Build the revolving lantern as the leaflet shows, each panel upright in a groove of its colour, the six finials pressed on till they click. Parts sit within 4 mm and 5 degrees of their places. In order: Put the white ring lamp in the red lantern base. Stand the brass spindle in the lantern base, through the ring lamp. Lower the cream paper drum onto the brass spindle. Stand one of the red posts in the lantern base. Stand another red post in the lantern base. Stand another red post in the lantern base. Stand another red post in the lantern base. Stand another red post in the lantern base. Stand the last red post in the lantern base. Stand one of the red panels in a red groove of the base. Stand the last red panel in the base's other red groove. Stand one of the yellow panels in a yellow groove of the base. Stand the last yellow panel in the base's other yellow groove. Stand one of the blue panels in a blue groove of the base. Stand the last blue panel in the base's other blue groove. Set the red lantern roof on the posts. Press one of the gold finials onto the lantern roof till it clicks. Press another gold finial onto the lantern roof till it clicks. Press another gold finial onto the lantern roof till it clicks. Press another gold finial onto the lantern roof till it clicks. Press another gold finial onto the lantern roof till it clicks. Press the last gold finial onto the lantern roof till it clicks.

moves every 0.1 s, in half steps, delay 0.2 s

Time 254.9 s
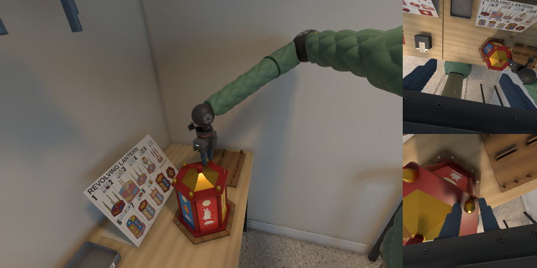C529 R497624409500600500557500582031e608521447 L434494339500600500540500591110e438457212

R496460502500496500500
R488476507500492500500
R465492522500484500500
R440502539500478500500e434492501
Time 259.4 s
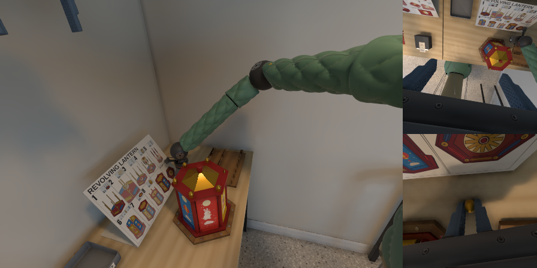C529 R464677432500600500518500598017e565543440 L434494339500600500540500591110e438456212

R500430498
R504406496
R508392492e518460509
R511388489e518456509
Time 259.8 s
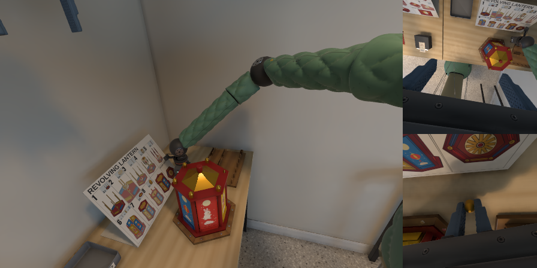C529 R464670432500600500518500598017e567539441 L434494339500600500540500591110e438456212

R515386485e526456509
R523394479e532466510
R529394475e534464508 Le497508520
R536400468e536470508
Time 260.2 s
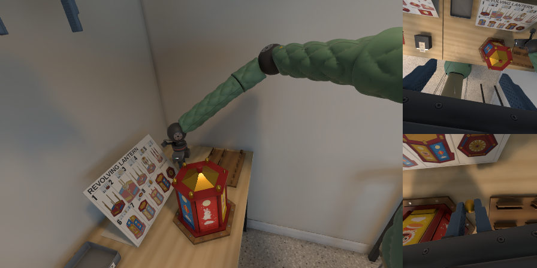C529 R466648430499600500518500598017e576529444 L434495339500600500540500591110e438457212

R542404462e538468506 Le495498518
R554418453e542478504
R563422445e550482504 Le497514520
R569434439e548490502
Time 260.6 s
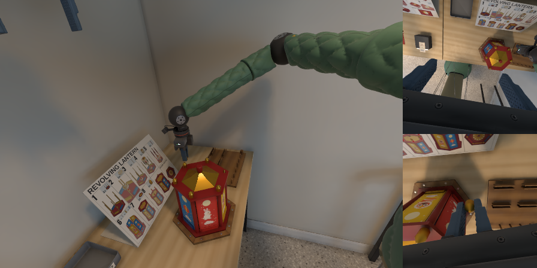C529 R474626424500600500518500598017e591519447 L434495339500600500540500591110e438457212

R573446436e548488502
R579464432
R582474428
R586490426
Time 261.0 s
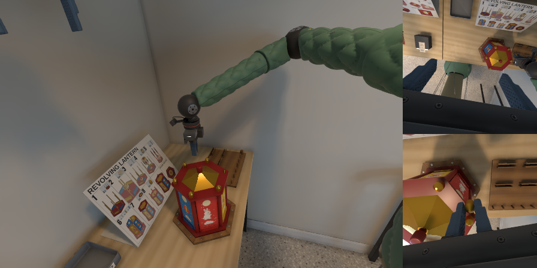C529 R488614412499600500518500598017e605517447 L434494339500600500540500592110e438456212

R582502428
R577516432e526508497
R565528441
R542530460
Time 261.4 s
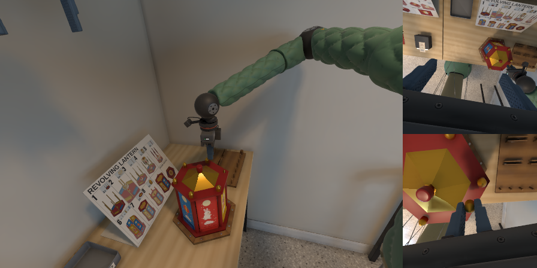C529 R503612399499600500518500598017e614519447 L434494339500600500540500592110e438457212

R525526477
hold
R502500496
hold
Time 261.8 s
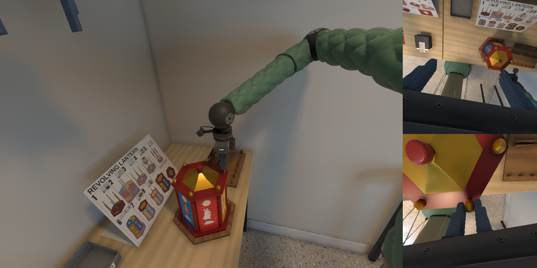C529 R513619391500600500518500598017e618521447 L434494339500600500540500592110e438457213

hold
hold
R500504498
R500512498
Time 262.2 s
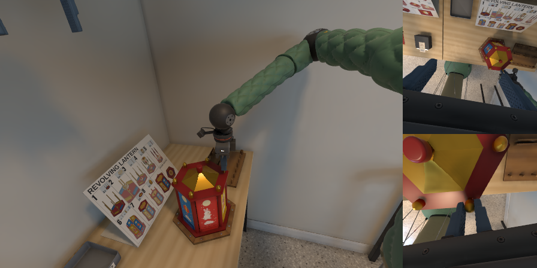C529 R513619391500600500518500598017e618521447 L434494339500600500540500591110e438457212

R500518498
R500518498
R502516498
R502514498
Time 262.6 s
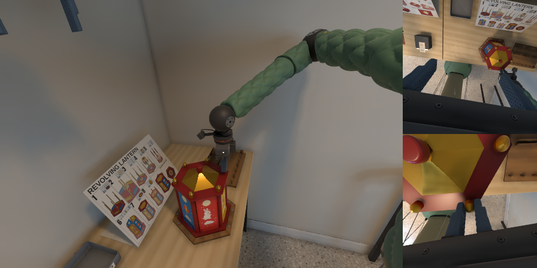C529 R513622391500600500518500598017e617522447 L434494339500600500540500591110e438457212

R502512498
R502518498
R502520498
hold
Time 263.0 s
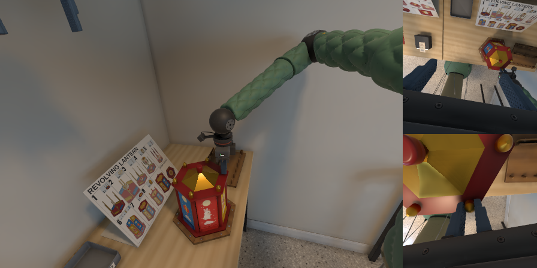C529 R513623391500600500518500598017e616522447 L434494339500600500540500591110e438457213

hold
hold
R502504496
R502496496
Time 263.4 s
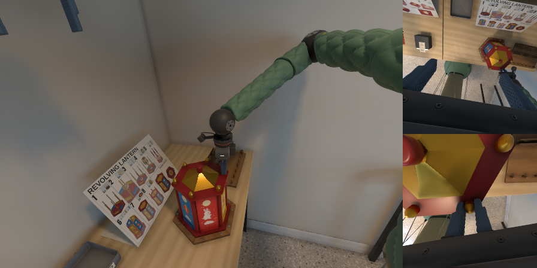C529 R513624391500600500518500598017e616523447 L434495339500600500540500591110e438457213

R502494496
hold
R502494496502500500500
hold
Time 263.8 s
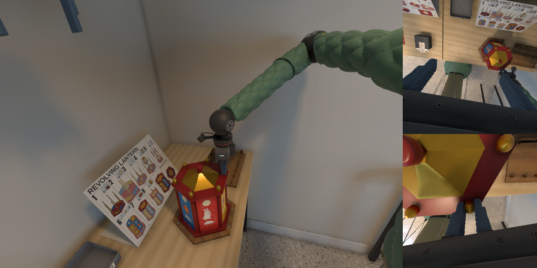C529 R513624391500600499518501598017e616523447 L434495339500600500540500592110e438457213

hold
R502496496
hold
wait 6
R502496496500500500514
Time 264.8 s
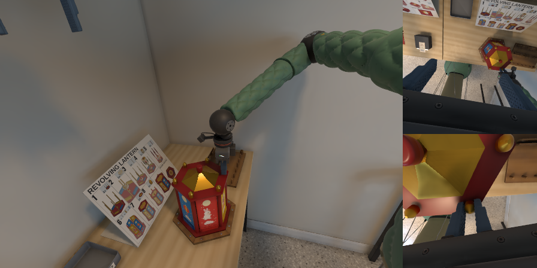C529 R513624391500600500518500598017e616523447 L434494339500600500540500591110e438456212

hold
hold
hold
R500498498
R500482498
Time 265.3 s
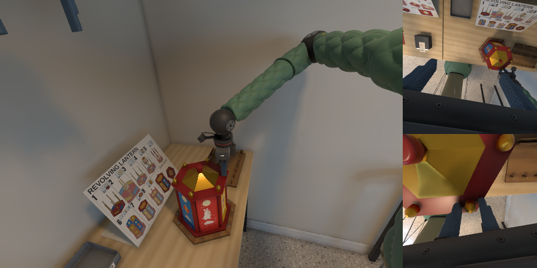C529 R513624391500600500518500598031e616523447 L434494339500600500540500591110e438457212

R502458498
R498448510
R493458530
R483466557
